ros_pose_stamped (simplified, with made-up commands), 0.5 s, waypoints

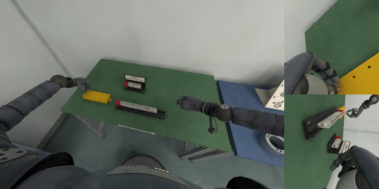R 494 -201 111, 76 6 -64, -7 100 0, 25, tips 15 19 124, 15 74 125, 7 44 74, -10 40 66, -22 39 59. L 563 476 50, 3 4 -100, -99 12 -2, 0, tips 16 -38 124, 24 -54 126, 7 -52 126, -10 -40 62, -21 -39 56. Base. Head 7 54. Camera 123 9 651, 59 7 -81, 12 -99 0
right_pose: {position: {x: 0.4936, y: -0.2007, z: 0.1108}, orientation: {x: -0.034, y: 0.905, z: 0.016, w: 0.423}}
right_gripper: {position: 0.0250}
right_thumb: {thumb_x: 0.0148, thumb_y: 0.0191, thumb_z: 0.1244}
right_index: {index_x: 0.0151, index_y: 0.0743, index_z: 0.1255}
right_middle: {middle_x: 0.0067, middle_y: 0.0439, middle_z: 0.0736}
right_ring: {ring_x: -0.0099, ring_y: 0.0402, ring_z: 0.0657}
right_little: {little_x: -0.0216, little_y: 0.0394, little_z: 0.0594}
left_pose: {position: {x: 0.5631, y: 0.4756, z: 0.0498}, orientation: {x: -0.665, y: 0.747, z: 0.008, w: 0.024}}
left_gripper: {position: 0.0003}
left_thumb: {thumb_x: 0.0156, thumb_y: -0.0380, thumb_z: 0.1242}
left_index: {index_x: 0.0237, index_y: -0.0541, index_z: 0.1256}
left_middle: {middle_x: 0.0067, middle_y: -0.0524, middle_z: 0.1257}
left_ring: {ring_x: -0.0099, ring_y: -0.0399, ring_z: 0.0623}
left_little: {little_x: -0.0214, little_y: -0.0394, little_z: 0.0563}
base: {forward: 0.0000, left: 0.0000, turn_left: 0.000}
head: {pan: 0.116, tilt: 0.936}

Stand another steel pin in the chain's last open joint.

right_pose: {position: {x: 0.4935, y: -0.2010, z: 0.1108}, orientation: {x: -0.034, y: 0.905, z: 0.016, w: 0.423}}
right_thumb: {thumb_x: 0.0147, thumb_y: 0.0194, thumb_z: 0.1244}
right_index: {index_x: 0.0150, index_y: 0.0750, index_z: 0.1256}
right_middle: {middle_x: 0.0067, middle_y: 0.0438, middle_z: 0.0728}
right_ring: {ring_x: -0.0099, ring_y: 0.0403, ring_z: 0.0652}
right_little: {little_x: -0.0214, little_y: 0.0394, little_z: 0.0594}
left_pose: {position: {x: 0.5627, y: 0.4756, z: 0.0895}, orientation: {x: -0.665, y: 0.747, z: 0.008, w: 0.024}}
left_gripper: {position: 0.0000}
left_thumb: {thumb_x: 0.0155, thumb_y: -0.0442, thumb_z: 0.1224}
left_index: {index_x: 0.0229, index_y: -0.0501, index_z: 0.1243}
left_middle: {middle_x: 0.0064, middle_y: -0.0490, middle_z: 0.1244}
left_ring: {ring_x: -0.0099, ring_y: -0.0410, ring_z: 0.0594}
left_little: {little_x: -0.0213, little_y: -0.0406, little_z: 0.0538}
